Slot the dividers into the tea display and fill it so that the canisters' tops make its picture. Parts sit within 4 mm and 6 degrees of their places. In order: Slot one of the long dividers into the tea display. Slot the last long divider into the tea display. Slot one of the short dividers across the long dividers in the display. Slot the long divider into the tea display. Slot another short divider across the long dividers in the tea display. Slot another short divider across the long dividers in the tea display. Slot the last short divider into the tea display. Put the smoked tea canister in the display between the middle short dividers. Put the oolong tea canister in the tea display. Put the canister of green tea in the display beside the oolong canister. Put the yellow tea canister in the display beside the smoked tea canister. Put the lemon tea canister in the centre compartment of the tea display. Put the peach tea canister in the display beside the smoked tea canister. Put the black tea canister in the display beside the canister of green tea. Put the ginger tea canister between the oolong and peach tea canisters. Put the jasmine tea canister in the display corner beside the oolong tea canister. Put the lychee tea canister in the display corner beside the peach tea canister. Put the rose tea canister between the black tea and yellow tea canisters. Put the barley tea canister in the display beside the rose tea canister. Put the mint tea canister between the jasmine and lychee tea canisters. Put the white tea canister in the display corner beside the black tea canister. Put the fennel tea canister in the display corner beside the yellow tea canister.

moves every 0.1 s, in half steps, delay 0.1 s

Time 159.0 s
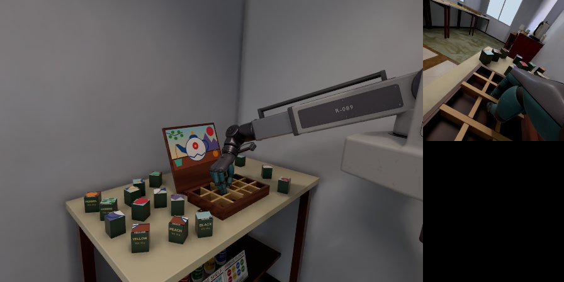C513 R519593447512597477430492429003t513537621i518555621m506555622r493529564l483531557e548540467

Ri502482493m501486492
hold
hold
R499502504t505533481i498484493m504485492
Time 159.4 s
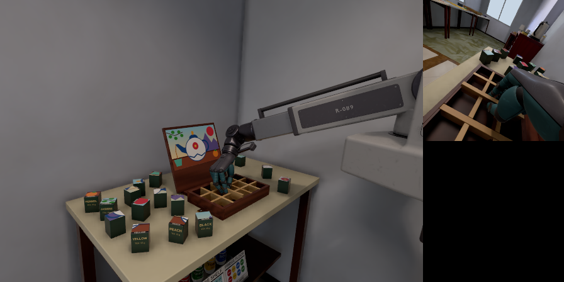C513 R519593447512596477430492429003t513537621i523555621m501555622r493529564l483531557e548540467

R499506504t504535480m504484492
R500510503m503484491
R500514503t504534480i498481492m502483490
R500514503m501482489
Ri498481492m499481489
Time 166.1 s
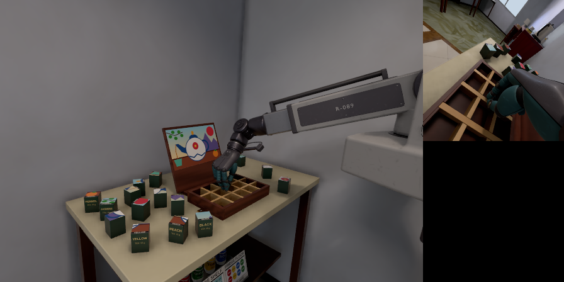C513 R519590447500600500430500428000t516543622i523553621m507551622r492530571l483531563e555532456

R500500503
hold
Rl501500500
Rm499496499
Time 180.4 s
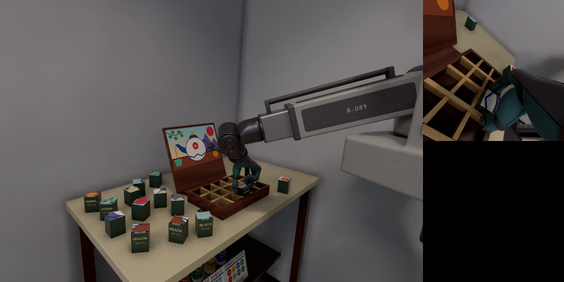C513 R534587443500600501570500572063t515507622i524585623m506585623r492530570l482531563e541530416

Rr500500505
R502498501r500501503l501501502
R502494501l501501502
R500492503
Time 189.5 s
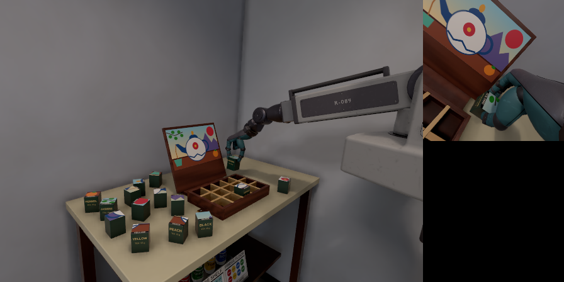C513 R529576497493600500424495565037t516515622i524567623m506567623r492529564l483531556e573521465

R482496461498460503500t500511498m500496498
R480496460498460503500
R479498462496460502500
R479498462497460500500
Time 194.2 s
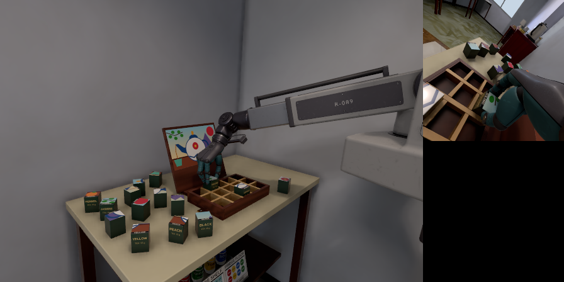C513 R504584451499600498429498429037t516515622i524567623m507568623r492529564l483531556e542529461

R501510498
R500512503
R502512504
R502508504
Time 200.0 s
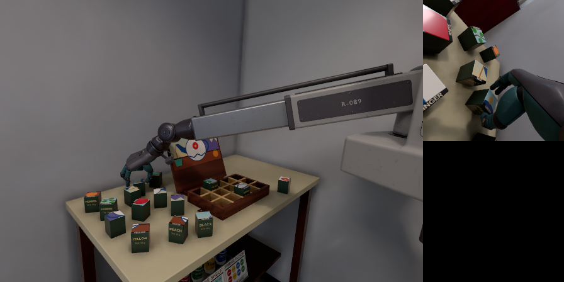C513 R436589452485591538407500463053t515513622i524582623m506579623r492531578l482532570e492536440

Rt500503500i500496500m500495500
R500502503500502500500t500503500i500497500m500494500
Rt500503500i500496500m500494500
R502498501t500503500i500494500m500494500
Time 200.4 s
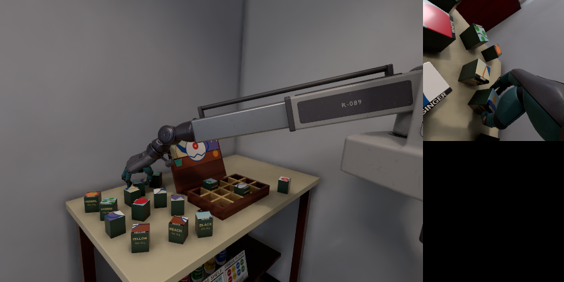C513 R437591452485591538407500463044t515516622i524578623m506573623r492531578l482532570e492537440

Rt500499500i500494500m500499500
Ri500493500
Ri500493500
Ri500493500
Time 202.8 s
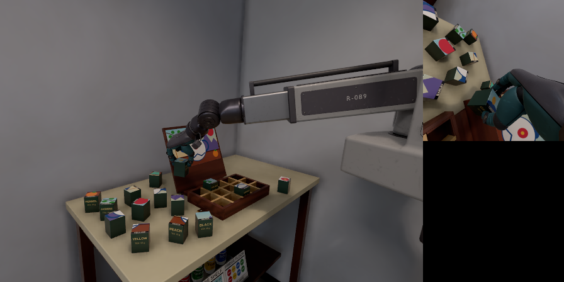C513 R480566446507591541404494529037t515516622i524569623m506569623r492528564l483531556e528517416

R590504540507538498500
R592512544508538496500
R591518545508538496500
R580526543507536498500
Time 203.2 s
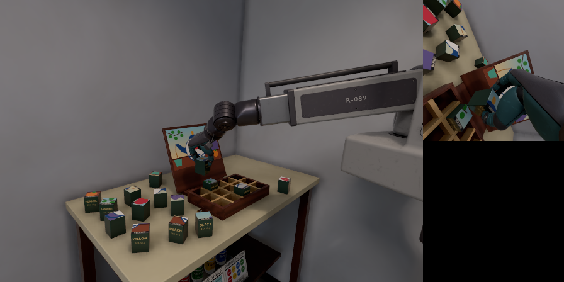C513 R499567453518589542416492553037t515516622i524569623m507569623r492528564l483531556e539518415

R568534536505530496500
R540542523502518497500
R517544510t502510498r500501498
R504532505
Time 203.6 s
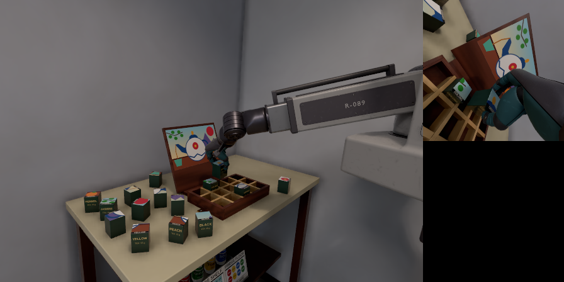C513 R513573459527587540428491569037t515516622i524569623m507569623r492528564l483531556e545524417

R500518503
R499508502
R502504501
R502502501
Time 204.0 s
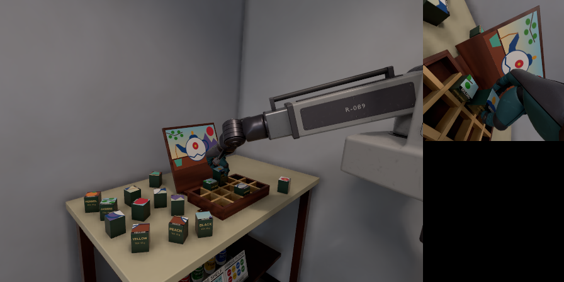C513 R513578460528587540428491569037t516516622i524569623m506569623r492529564l483531556e545528417

hold
hold
hold
R502500504502498501500
R502504507502496501500t500511498i499495499r500500499
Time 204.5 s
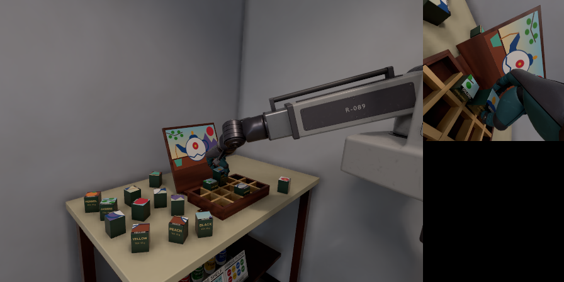C513 R513579460528587540428491569037t516516622i524569623m506569623r492529564l483531556e545528417

R504508508500494503500
R504508505
R503506502
R501504498
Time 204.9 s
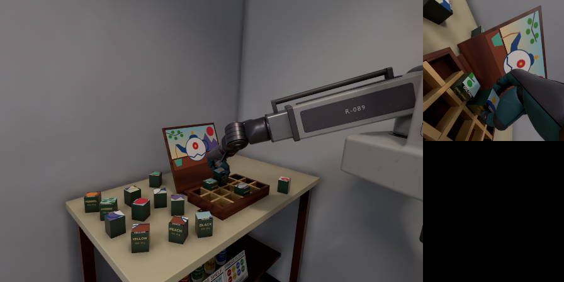C513 R513580461526587541426490567037t516516622i524569623m506569623r492529564l483531556e547530418

R500506497
R500508500
R501510506
R501510508494500501500
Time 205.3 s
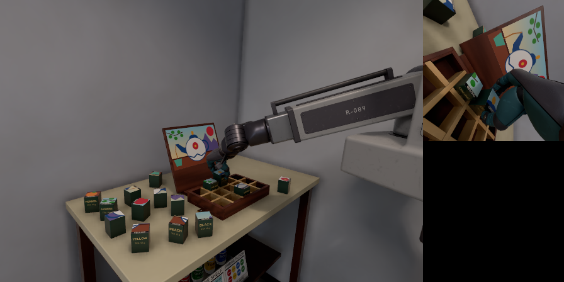C513 R513582460526587541426490567037t516516622i524569623m506569623r492529564l483531556e547531418

R501508508490500500500
R500508507488500499500
R500508507490500500500
R501510508490500500500
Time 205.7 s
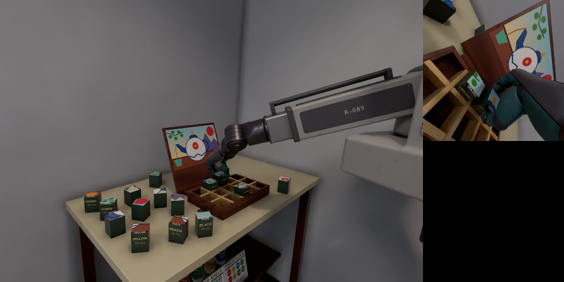C513 R513584461526590536426494567037t516516622i524569623m506569623r492529564l483531556e546531420

R501510508490500500500
R499510504492500501500t499510498
R500510503
R503510502498500499500
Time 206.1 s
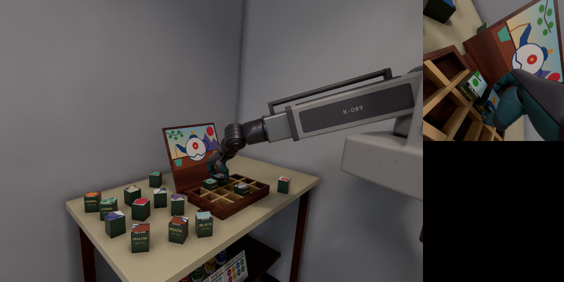C513 R513587462525592531426498568037t515516622i524569623m506569623r492529564l483531556e546531423

R502512501
R500508503
hold
R500500503
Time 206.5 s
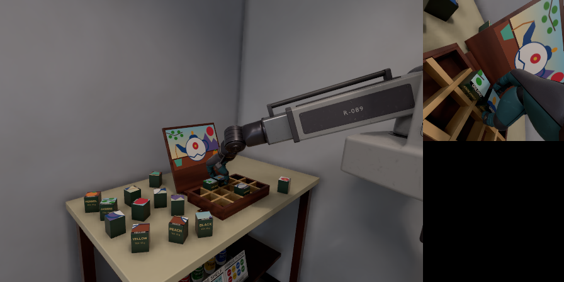C513 R513588462526592530426499568037t515516622i524569623m506569623r492529564l483531556e546533424

hold
R502500501t501510499m499495498
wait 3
Rt501508499i500497499m500496499
Rt500502500i500499500m500499500r500500499
Rt500499500i500501500m500501500r500500501l501500500
Rr499500500l499500500
Rt500499500i500501500m500501500r500500499l499500500
Rt500499500i500501500m500501500r500500499l500500501
Rt500496500i500504500m500504500r500500501
Rt500495500i500509500m500509500r500500504l501500502
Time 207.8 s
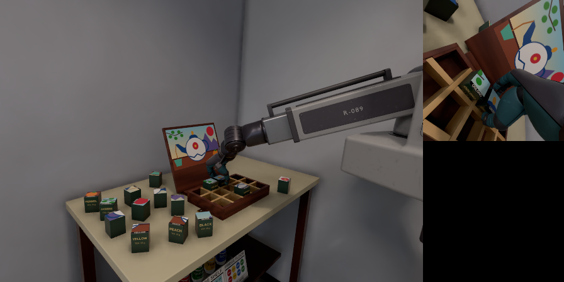C513 R513588462526592530426499568041t514514622i524570623m506570623r492529564l482531556e546533424

Rt500497500i500509500m500509500r500501509l500500505
Rt501500500l500500510
Rt501503500r499502509l500500510
R500498503t500504500r499502506l500501509
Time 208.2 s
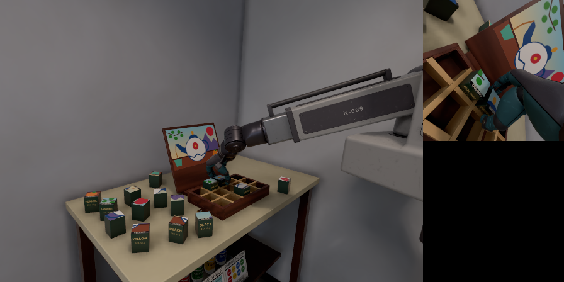C513 R513588462526592530426499568054t515510622i524579623m506580623r492529571l483531561e546533424

R500496503r499501503l500500504
R500494503t500502500r500501502l500501502
R500490503m501500500l500501502
R502480501
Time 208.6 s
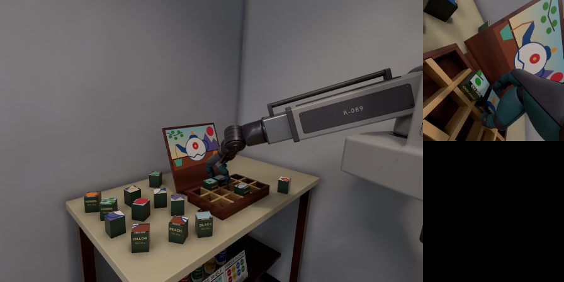C513 R513588462526592530426499568051t515514622i524580623m506580623r491531577l482531569e546532424

R501468506499502502500
R495450516494510505500
R491438528491518508500
R489438534490522510500
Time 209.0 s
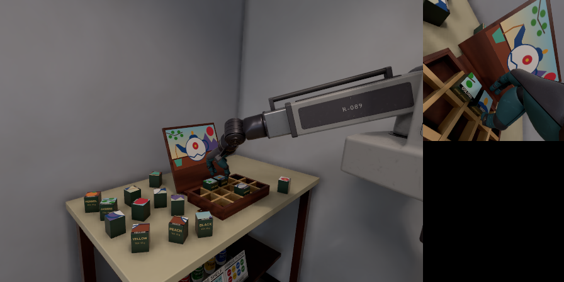C513 R513581463526593528428499570051t515514622i524580623m507580623r491532578l482532570e546527425

R489446532490522510500
R492466524494516508500
R496484515498508503500
R500496507499504502500
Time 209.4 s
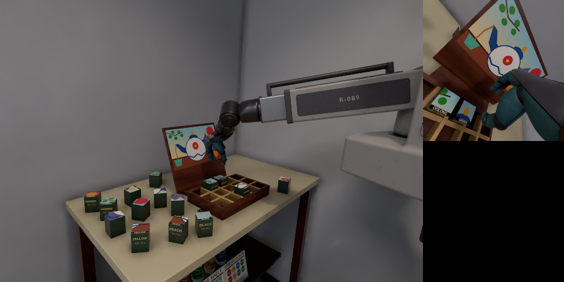C513 R511570468522596518439499579051t515514622i524580623m507580623r491532578l482532570e542517431

hold
hold
hold
B499501500
B496504500
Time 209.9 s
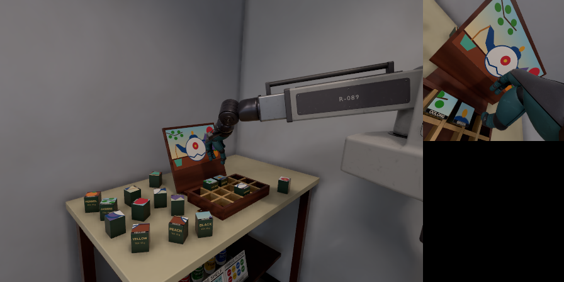C513 R510570469522596518441499580051t515514622i524580623m507580623r491532578l482532570e542517432

B492508500
B487512500
B483516500
B478520500
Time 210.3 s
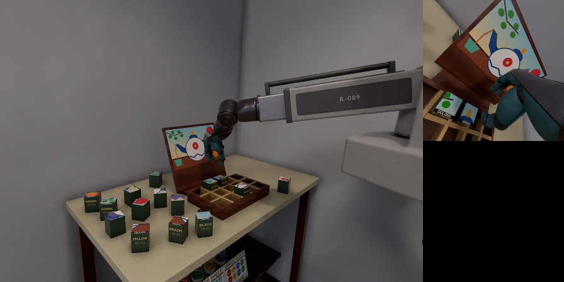C513 R509570465522596518440499580051t515514622i524580623m507580623r491532578l482532570e540517428

B475524500
B472527500
B469530500
B466533500
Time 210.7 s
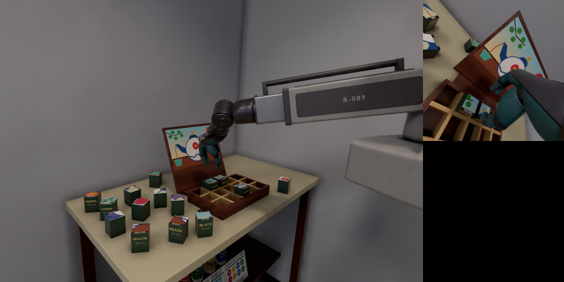C513 R504570452522596518440499580051t515514622i524580623m507580623r491532578l482532570e535517415

B463535499
B461537499
B459539500
B459540500
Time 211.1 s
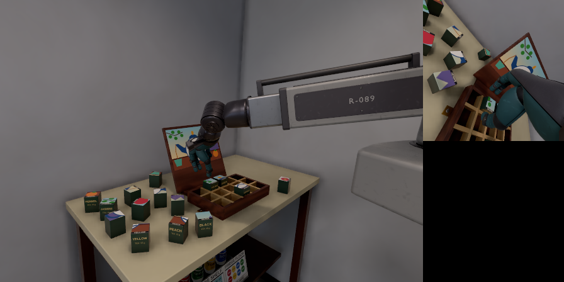C513 R497570433522596518441499580051t515514622i524580623m507580623r491532578l482532570e528517395

B458540500
B458541500
B458540500
B458540500
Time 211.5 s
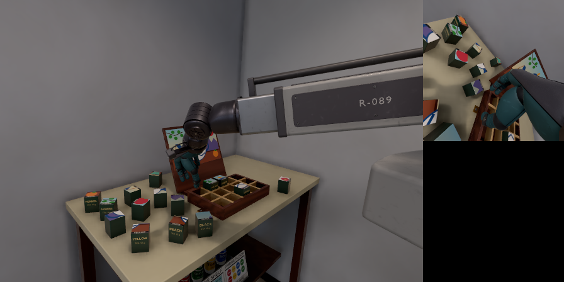C513 R488570410522596518441499580051t515514622i524580623m507580623r491532578l482532570e520517373

B459538500
B462537500
B464535499
B466533499
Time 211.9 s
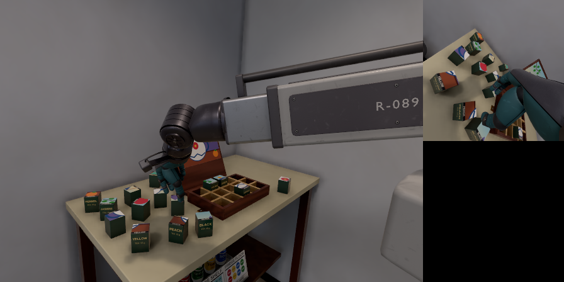C513 R480570388522596518441499580051t515514622i524580623m507580623r491532578l482532570e511517351

B468530500
B472527500
B475524500
B479519500
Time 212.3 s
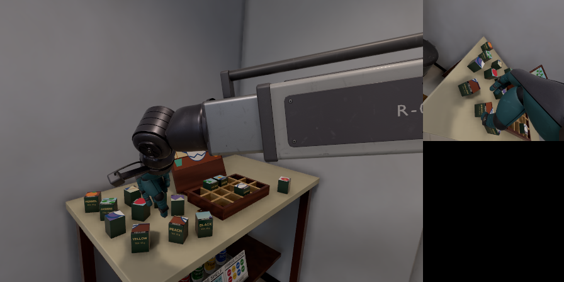C513 R473570371522596518441499581051t515514622i524580623m507580623r491532578l482532570e505517334

B483516500
B488512500
B492508500
hold
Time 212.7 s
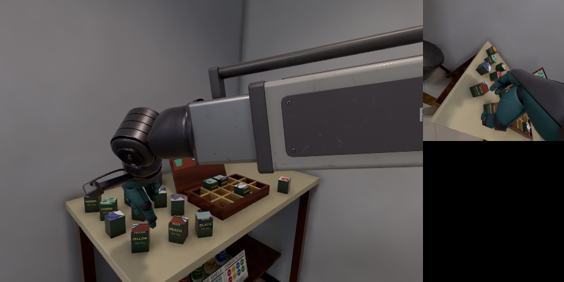C513 R469570362522596518441499581051t515514622i524580623m507580623r491532578l482532570e501517324

hold
hold
hold
hold
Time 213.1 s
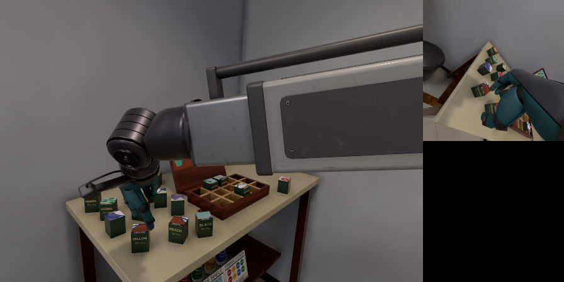C513 R469570361522596518441499581051t515514622i524580623m507580623r491532578l482532570e501517323

R500488503t500497500i500504500m500503500
R500480507499504502500t500494500i500507500m500507500
R496486519495512506500t500494500i500507500
R492502531492518511500
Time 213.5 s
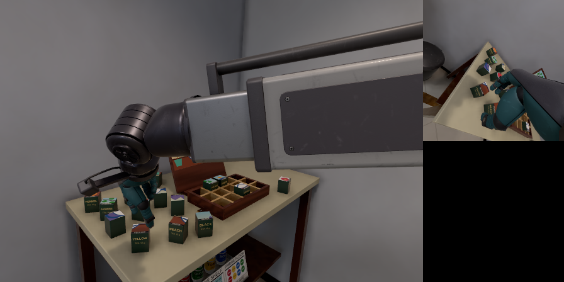C513 R469568361522596517442499581056t515512622i524583623m507583623r491532578l482532570e500515323

R489514542492524514500
R485520546491530516500
R486524549491532518500
R487526548491532518500
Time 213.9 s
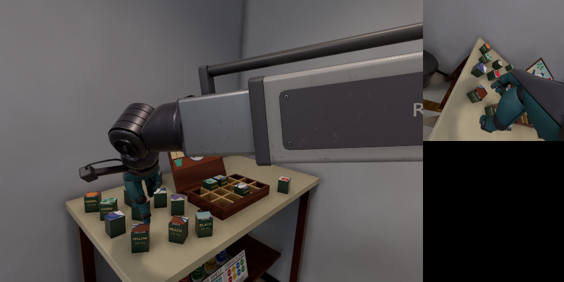C513 R466570368515599508456499590064t515508622i524588623m507587623r491532578l482532570e497516331

R489526544494528518500
R490526537495524516500
R494528525496516512500
R496528515498510506500
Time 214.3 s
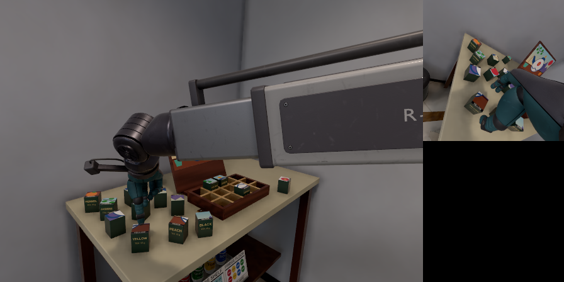C513 R463576377503600501476500597064t515508622i524588623m507587623r491532578l482532570e494521339

R500522507
R501512506
hold
R502500501
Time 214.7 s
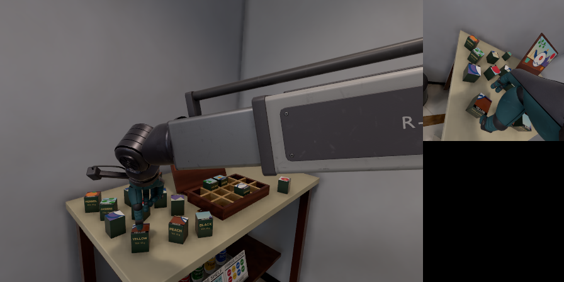C513 R463580379500600500480500598064t515508622i524588623m507587623r491532578l482532570e494525341

hold
hold
R499510504500502500500t500502500m500498500
R497520508t500506500i500496500m500495500
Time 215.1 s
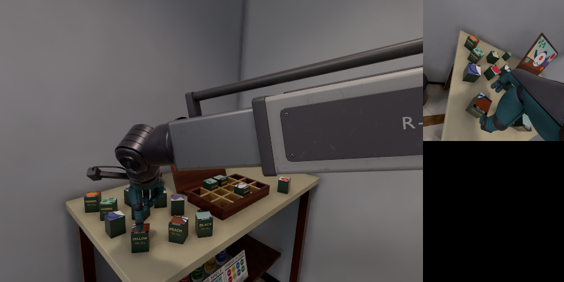C513 R463580379500600500480500598064t515508622i524588623m507587623r491532578l482532570e494525341

R497526508
R499528504t500504500m500495500
R500526503i500497500m500495500
R500522503i500496500m500495500
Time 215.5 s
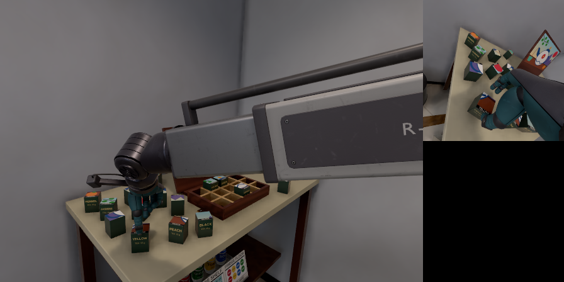C513 R462585379501600500481500598054t515513622i524584623m507582623r491532578l482532570e492529342

R502516501t500501500m500495500
R502512501t500502500i500497500m500495500
Rt500503500i500497500m500495500
Rt500503500i500497500m500495500
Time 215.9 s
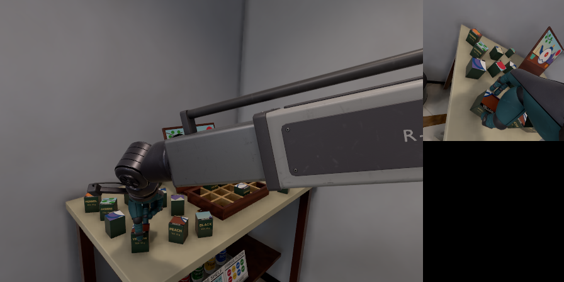C513 R462589379500600500481500598048t515515622i524580623m507576623r491532578l482532570e492532342

Rt500503500i500496500m500495500
Rt500503500i500495500m500495500
Rt500499500i500494500m500499500
Ri500493500
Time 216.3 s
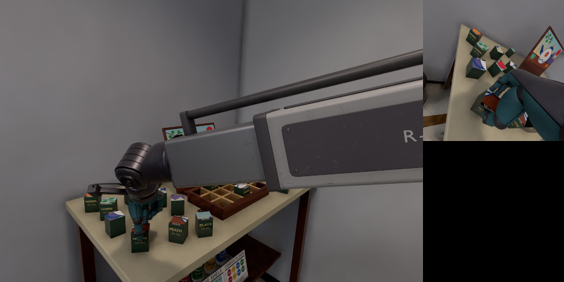C513 R462589379500600500481500598041t515517622i524576623m507571623r491532578l482532570e492532342

Ri500493500
Ri500493500
Rt500505499i500498499m500498499
Rt501512498i499497499m499495499r500499497l500500499
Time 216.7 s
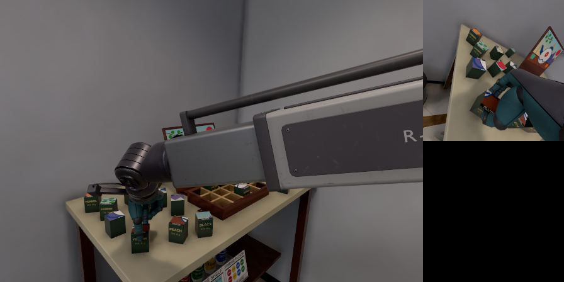C513 R462589379500600500481500598040t515515622i524569623m507571623r491532578l482532570e492532342

Rt501517497i499496499m499493498r500499496l501499496
Ri499493499l502499496
R500498503t501514497m500493498r500499496l502500496
R500490503t501512498r500499496l502500496
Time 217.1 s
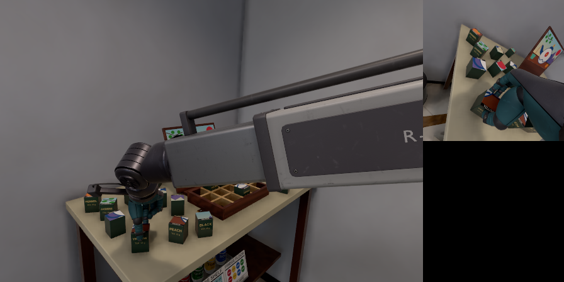C513 R462589379500600500481500598037t515518622i524570623m506570623r492531576l483531567e492532342

R502478501m500494498r500499496l501499496
R503458502t501511498r500499496l500499496
R505440506r500499496l500499496
R524434525500496500500r500499496
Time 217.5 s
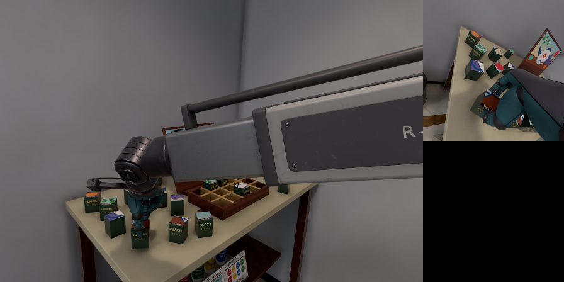C513 R462585379501600500481500598037t515517622i524569623m506570623r492530572l484531562e493528342

R547440545498490499500m500495499r500499496l500500497
R565456563497484498500i499494499r500499496
R574470575497482498500r500500496
R577480577498482499500
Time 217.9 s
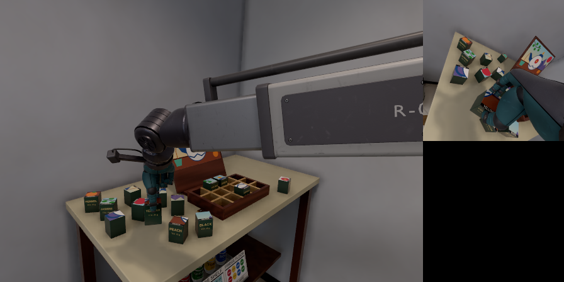C513 R470573387501600499474501597037t515517622i524569623m506570623r492528567l483530558e501518349

R579484578500482497500
R579488578498482496500t501511498r500500497l501501500
R579490578498482496500
R580490577500482497500
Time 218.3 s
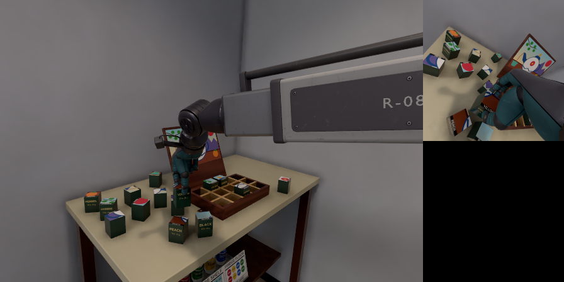C513 R487569403504600498462503592037t515517622i524569623m506570623r492529565l483531557e517515363

R580490577501482496500
R580492577501482496500
R579494578500482497500
R579494578500482497500
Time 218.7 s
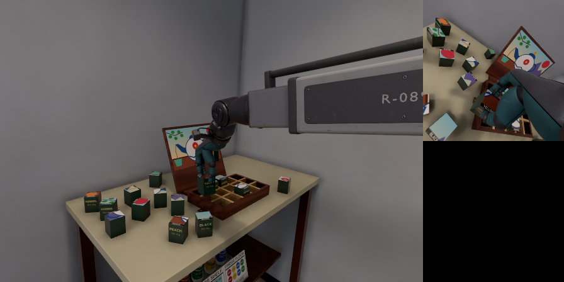C513 R504568419507600498450505587037t515517622i524569623m506570623r492528565l484531556e532513378

R579494578501480496500
R578496576501480496500
R580496577501482496500
R578500576499482494500
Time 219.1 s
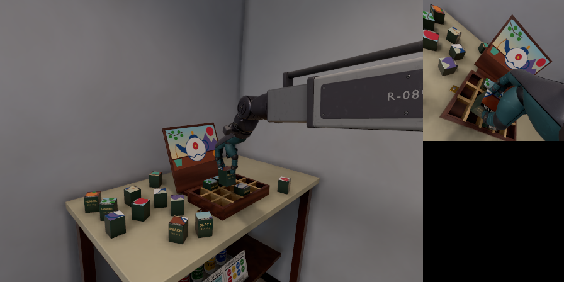C513 R520567435509600499439506579037t515517622i524569623m506570623r492528565l484531556e547512394

R578504576499482494500
R565516566500484497500
R552528551501488498500
R529540529
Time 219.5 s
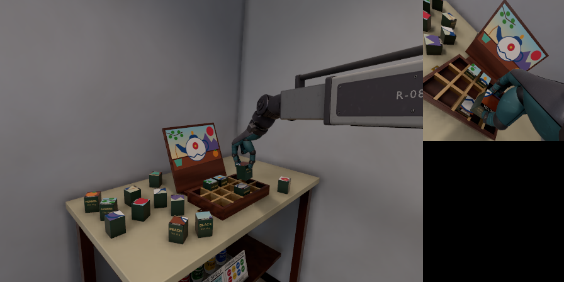C513 R536568450512599500430509571037t515517622i524569623m506570623r492528565l484531556e559513410

R510542510
R502530501
R500516500
R500506500
